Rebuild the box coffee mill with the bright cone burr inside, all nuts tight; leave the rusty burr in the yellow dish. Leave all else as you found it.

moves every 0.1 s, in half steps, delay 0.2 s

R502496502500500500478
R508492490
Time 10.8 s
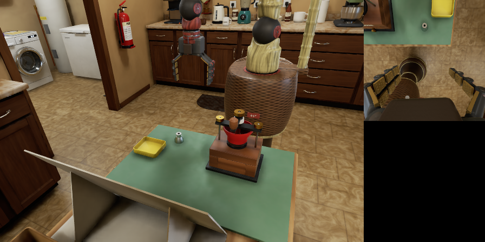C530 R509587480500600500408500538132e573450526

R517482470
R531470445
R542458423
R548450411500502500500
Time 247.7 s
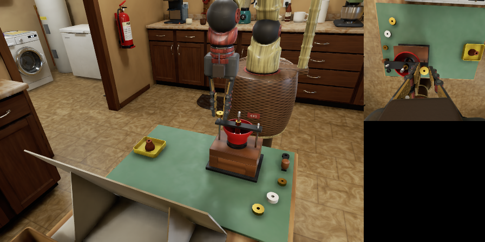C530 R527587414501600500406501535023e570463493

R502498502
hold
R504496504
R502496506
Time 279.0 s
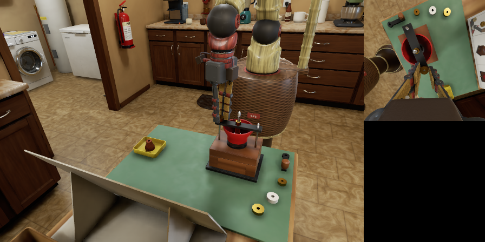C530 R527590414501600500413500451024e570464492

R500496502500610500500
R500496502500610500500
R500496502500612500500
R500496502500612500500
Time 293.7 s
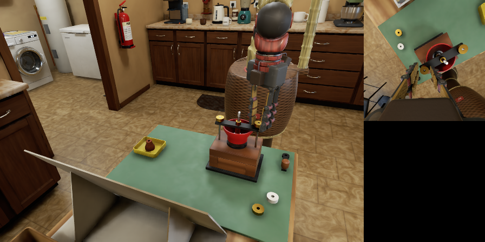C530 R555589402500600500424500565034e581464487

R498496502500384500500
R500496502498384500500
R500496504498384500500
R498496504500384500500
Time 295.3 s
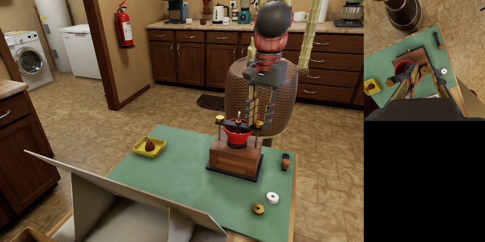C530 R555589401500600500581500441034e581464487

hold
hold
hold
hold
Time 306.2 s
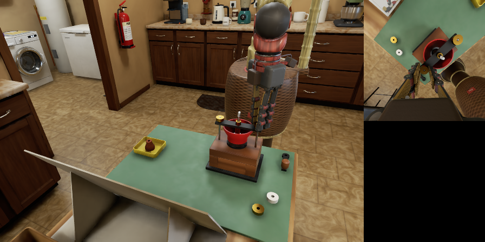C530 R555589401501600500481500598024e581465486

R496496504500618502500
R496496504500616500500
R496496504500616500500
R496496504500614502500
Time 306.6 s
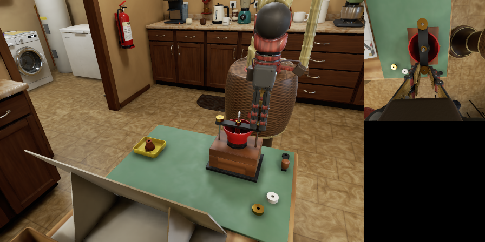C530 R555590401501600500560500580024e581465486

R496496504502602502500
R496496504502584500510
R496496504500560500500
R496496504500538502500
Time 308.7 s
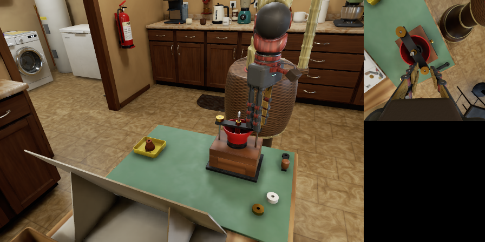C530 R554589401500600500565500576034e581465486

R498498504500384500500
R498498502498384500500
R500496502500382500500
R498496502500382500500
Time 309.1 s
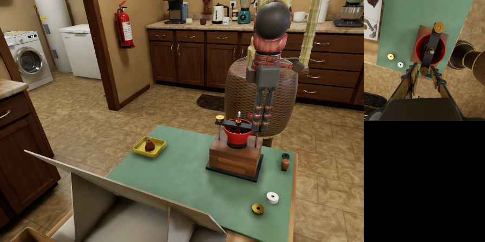C530 R554590401500600500488500599034e581465486

R498496502500384500500
R498498504500384498500
R500496504500384498500
R500496504500384500500
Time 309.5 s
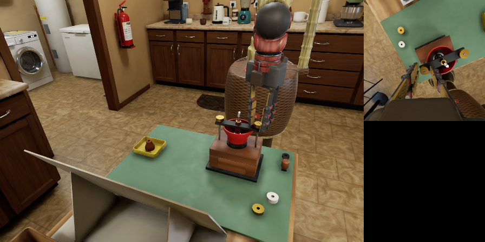C530 R554589401500600500418500558034e581465486

R500496502498382500500
R498498502500382500500
R498498504500384500500
R498496502500384500500
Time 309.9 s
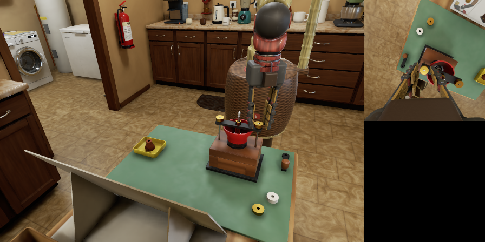C530 R554589401501600500403501478034e581465486

R500496502500384500500
R500496502500382500500
R500498504500382498500
R498496504498384498500
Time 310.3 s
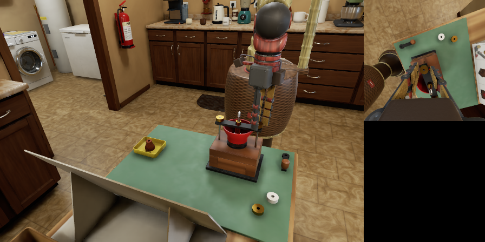C530 R554589401500600501451501413034e581465486

R498496504498384500500
R498496504498384500500
R500498502500386500500
R498498502500398500500
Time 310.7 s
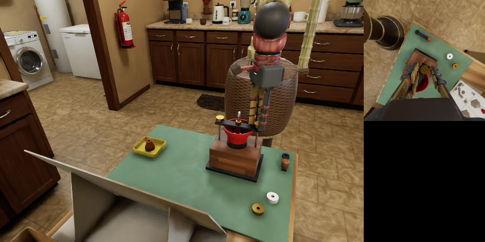C530 R554589402500600500532500405034e581465486

R500496502500416500486
R500496504500440500500
R500496504500462500500
R500496502500482500500
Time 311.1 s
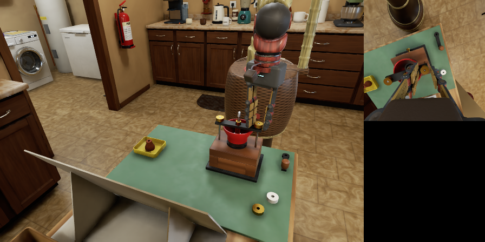C530 R554589401500600500580500441034e581465486

hold
hold
hold
R498496504498500500494
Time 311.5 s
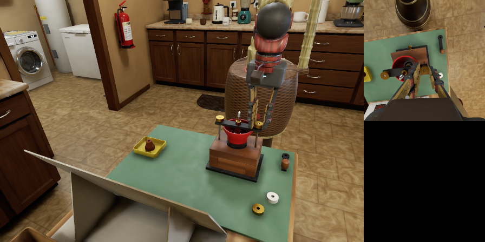C530 R555590401500600501585500447024e581465486

hold
hold
R498496502500546500500
R498496502500592500500
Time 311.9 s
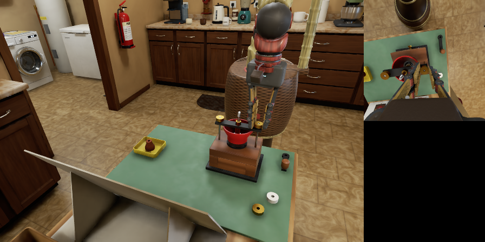C530 R555590401500600500585500447024e581465486

R498496502500616500500
R498496502500616500500
R498496504500616500500
R498496504500616500500
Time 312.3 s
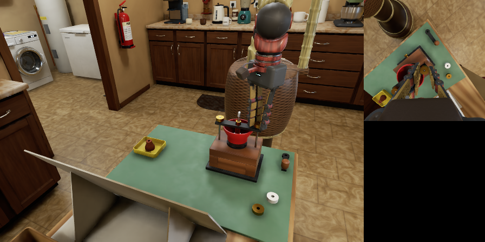C530 R555590401500600500529500404024e581465486

R498496504500618500500
R498496504500618500500
R498496504500616500500
R498496504500616500500
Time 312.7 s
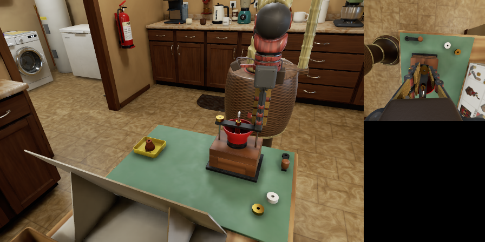C530 R554590401500600500448500415024e581465486

R498496504500618500500
R498496504500618500500
R498496504500616500500
R498496504500616500500
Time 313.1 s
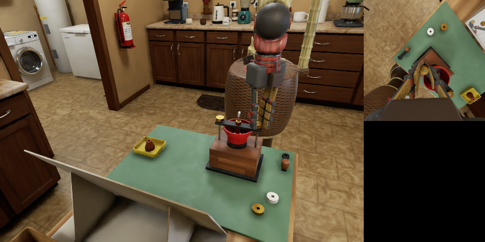C530 R554590401501600500400501492024e581465486

R500496504500616500500
R500496504500618500500
R500496504500618500500
R500496502502616500500
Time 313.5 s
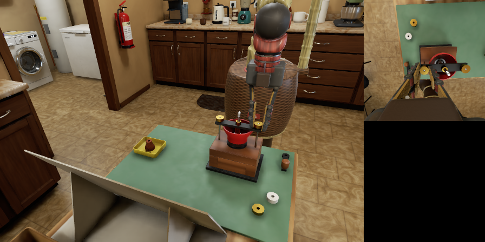C530 R554590401501600500420501560024e581465487

R498496502502616500500
R498496502500618500500
R498496502500618502500
R498496502500616502500
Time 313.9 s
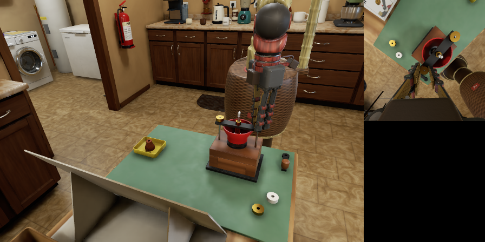C530 R554590401501600500491500600024e581465486

R498496502500616500500
R498496502500616500500
R498496502500618500500
R498496502500614500500
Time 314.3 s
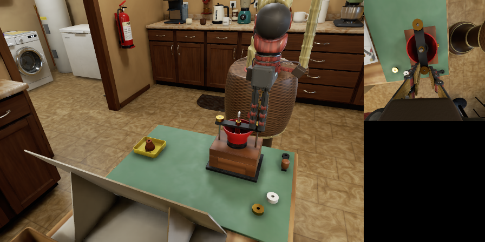C530 R554590401500600500567500574024e581465486

R498496502500602500500
R498496502500584500510
R498496502500560500500
R498496502500538500500
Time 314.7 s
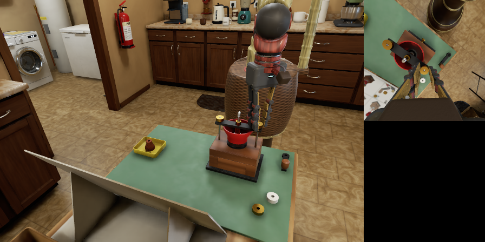C530 R555590401501600500600499505024e581465486

R498496502500518500500
R498496502500506500500
hold
hold
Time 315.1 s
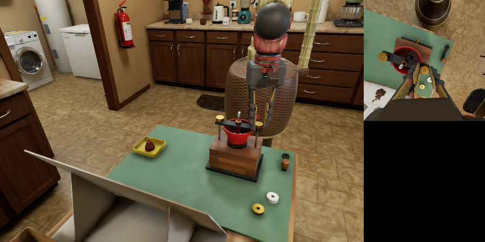C530 R554590401501600500600499492033e581465486

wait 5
R500498502
hold
hold
hold
R498496504500454500500
R498496504500408500500
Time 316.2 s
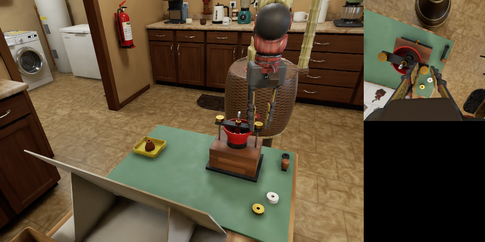C530 R555590401501600500600500493034e581465486

R500496502500386500500
R500498502500384500500
R500498504500382500500
R498496504500382498500
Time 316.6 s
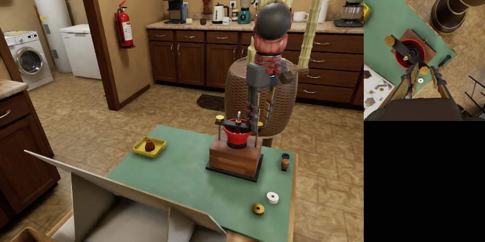C530 R555590401500600500585500552034e581465486

R498496504500384498500
R498496502500384500500
R500498502500384500500
R500496502500382500500
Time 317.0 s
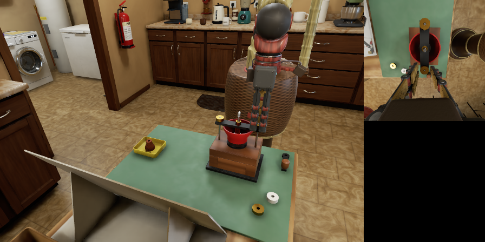C530 R554590401500600500519499598034e581465486

R498496504500382498500
R498496504500384498500
R498496502500384500500
R500498502498384500500
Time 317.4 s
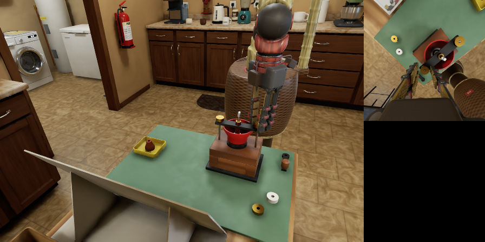C530 R555590401500600500439500579034e581465486

R500498502500384500500
R498496504500384500500
R498496502500382500500
R498496504500382498500
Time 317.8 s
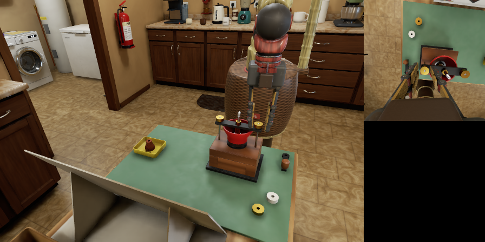C530 R555590401500600500400500509034e581465486

R500496504500384498500
R498496502500384500500
R498498502498384500500
R500498502500382500500
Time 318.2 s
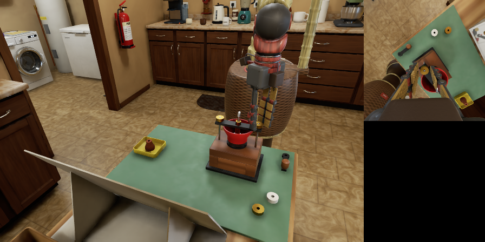C530 R555590401501600500426501432034e581465486

R500496504500382500500
R500496504500384500500
R498496504500384498500
R498496502500386498500
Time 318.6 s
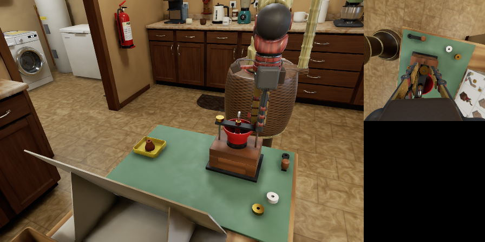C530 R555590401500600500502500400034e581465486

R498496502498398500500
R500498504498416500481
R500498504500440500500
R498496504500462500500
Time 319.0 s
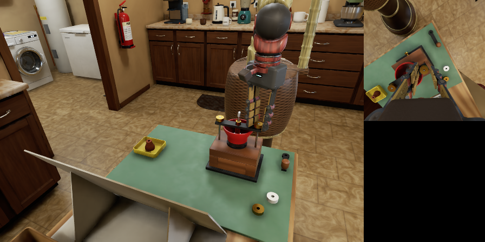C530 R554590401500600500570500429034e581465486

R498496502500482500500
hold
hold
hold
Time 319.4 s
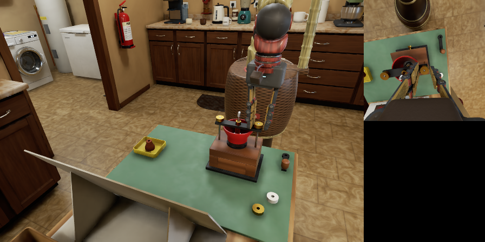C530 R554590401500600500585500448025e581465486

hold
hold
R500496504500544500500
R500496504500588500500
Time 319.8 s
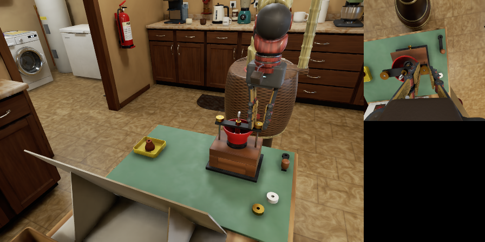C530 R554590401500600501585500448024e581465486

R500496504500610500500
R500496504500612500500
R500496504500612500500
R500496504500612500500
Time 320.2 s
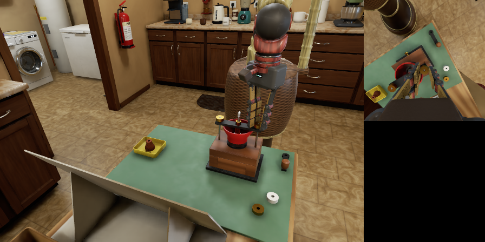C530 R554590401501600500541500409023e581465486

R500496504500612500500
R500496504500612500500
R500496502500612502500
R500496502500612502500
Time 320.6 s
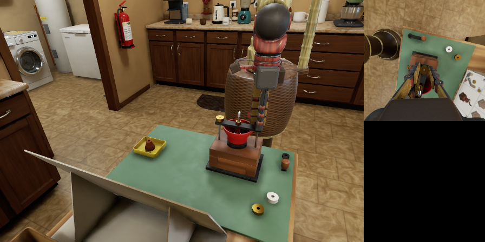C530 R554590401501600500463500407023e581465486

R500498502500612500500
R500498502500612500500
R500498502500612500500
R500498502500612500500
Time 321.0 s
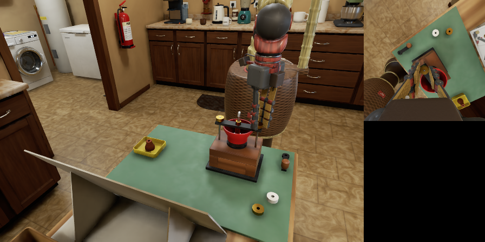C530 R554590401500600500408500462023e581465486

R500498502498612500500
R500498502500612502500
R500498502500612502500
R500498502500612500500
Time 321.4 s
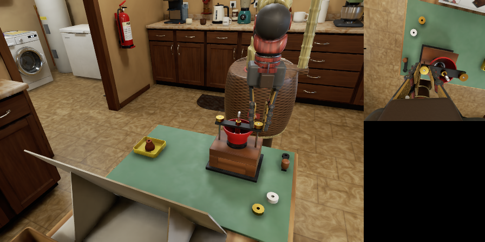C530 R554590401500600500408500540023e581465486

R500498502500612500500
R500498502500612502500
R500498502500612502500
R498498502500612500500
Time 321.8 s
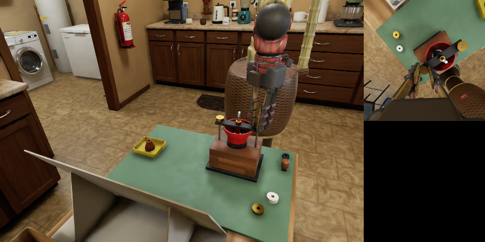C530 R555590401500600500474500597023e581465486

R498498502500612500500
R498498502500610500500
R498498502500600500500
R498498502500584500500
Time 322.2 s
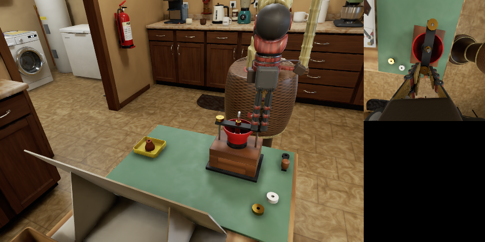C530 R555590401501600501550499586023e581465486

R498498502500560500500
R498498502500540500500
R498498502500520500500
hold
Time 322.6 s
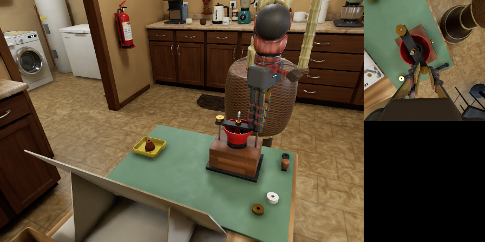C530 R555590401501600501583499555023e581465486

hold
R498498502500502502513
hold
hold
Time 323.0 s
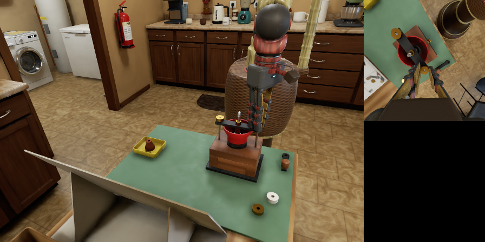C530 R555590401501600501585499553023e581465486

hold
hold
R500496504
hold
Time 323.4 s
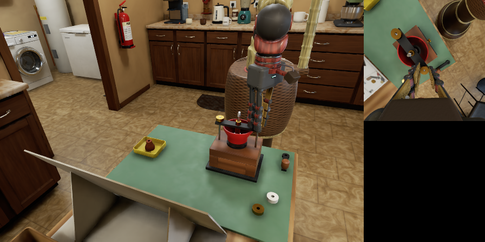C530 R554590401500600501585499552029e581465485

hold
R498492504
R498476502
R496454502498498498500
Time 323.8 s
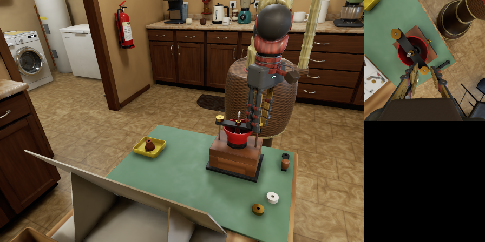C530 R555590401500600501585500552037e581465486

R486430508498494498500
R472420519500490500500
R447434527500488500500
R425460536500488500500
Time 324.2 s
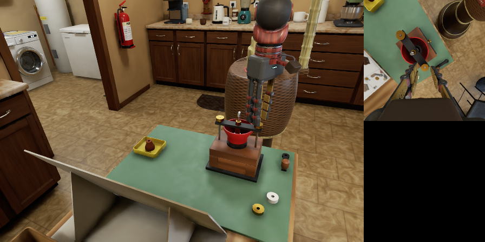C530 R553580402501600500584500554036e581461491

R411496542502488500500
R411518542500488500500
R427534538500488500500
R445534531500490500500
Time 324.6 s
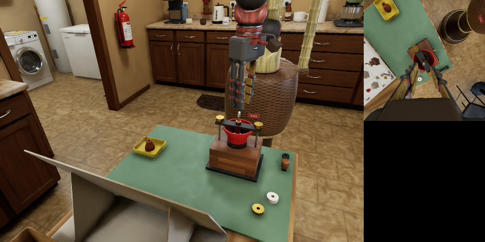C530 R535575410501600500578499563036e575460495

R468528521502494502500
R486520510500496502500
R496510504
hold
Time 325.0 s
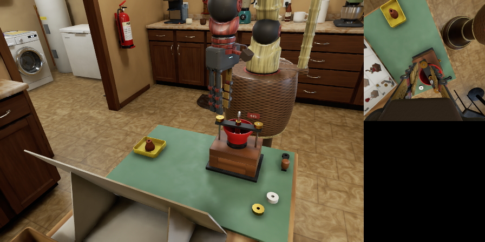C530 R527582414501600500575499567037e571462494

hold
hold
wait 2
R502496500
hold
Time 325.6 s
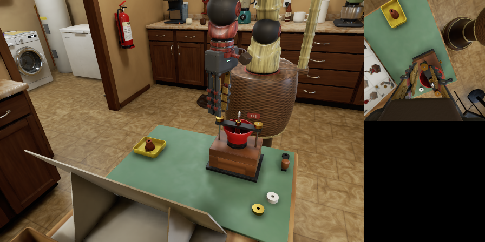C530 R527583414501600500574500567037e571462494

hold
hold
R500516504
R500534504500500500479
R500538504
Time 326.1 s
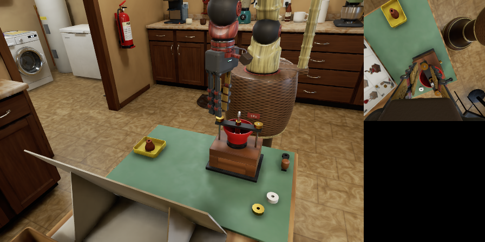C530 R527583414500600500574500567037e571462494

R500526502
R500512502
hold
hold
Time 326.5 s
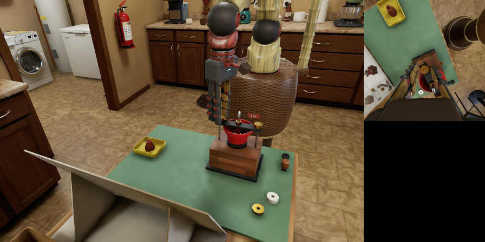C530 R527590414501600500574499567036e570465491

hold
hold
hold
hold
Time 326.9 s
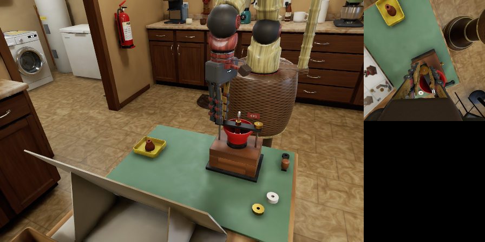C530 R527590414501600500574499567024e570465491

R500496502500516500500
R500496502500530500500
R500496502500532500500
R500496502500526500500
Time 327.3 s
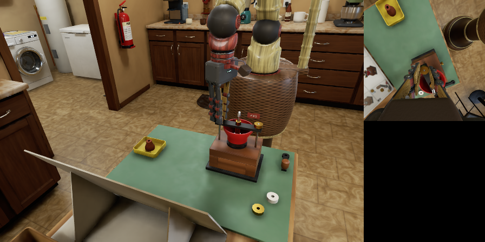C530 R527590414501600500580499559024e570465491

R500496502500516500500
R500496502500508500500
hold
hold
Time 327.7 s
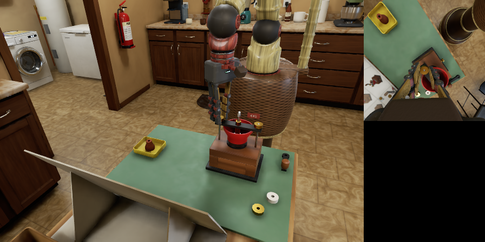C530 R527590414501600500586499550024e570465491

R500496502500502500513
hold
hold
hold
hold
